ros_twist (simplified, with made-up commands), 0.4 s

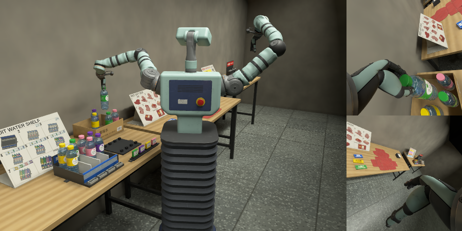R 382 -409 612, 0 0 -100, 100 0 0, 81, tips 13 -10 103, 18 89 104, 3 90 105. L 391 625 333, 1 1 -100, -95 -30 -1, 22, tips 13 -21 105, 18 -56 105, 3 -54 105. Base. Camera -1565 -8 759, 95 6 -30, 7 -100 0

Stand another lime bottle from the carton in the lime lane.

right_twist: {linear: {x: -0.001, y: 0.000, z: 0.000}, angular: {x: 0.00, y: 0.00, z: 0.00}}
right_gripper: {position: 0.081}
right_thumb: {thumb_x: 0.000, thumb_y: 0.000, thumb_z: 0.000}
right_index: {index_x: 0.000, index_y: 0.000, index_z: 0.000}
right_middle: {middle_x: 0.000, middle_y: 0.000, middle_z: 0.000}
left_twist: {linear: {x: -0.212, y: -0.016, z: 0.002}, angular: {x: 0.01, y: 0.00, z: -0.08}}
left_gripper: {position: 0.007}
left_thumb: {thumb_x: 0.000, thumb_y: 0.000, thumb_z: 0.000}
left_index: {index_x: 0.000, index_y: 0.000, index_z: 0.000}
left_middle: {middle_x: 0.000, middle_y: 0.000, middle_z: 0.000}
cmd_vel: {linear: {x: 0.000, y: 0.000}, angular: {z: 0.000}}
